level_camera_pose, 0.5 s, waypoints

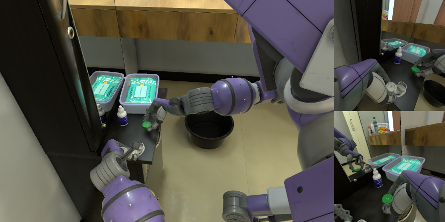R -78 628 614, -60 76 -25, -39 0 92, 15, tips 15 26 124, 15 68 125, 7 45 63, -10 43 56. L -127 646 506, 43 77 47, 74 0 -67, 14, tips 16 -26 124, 15 -68 126, 7 -44 66, -10 -42 59. Camera 661, -1 68 73, 100 2 0
R481657403440576475461500592015t500500500i500500500m500500500r500500500 L468662377543577547574500433014t500500500i500500500m500500500r500500500

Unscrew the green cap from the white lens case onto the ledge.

R481663404439577480469500595000t501507499i502492498m500499501 L469662377544577547573500432000t501493499i501507498r500500499
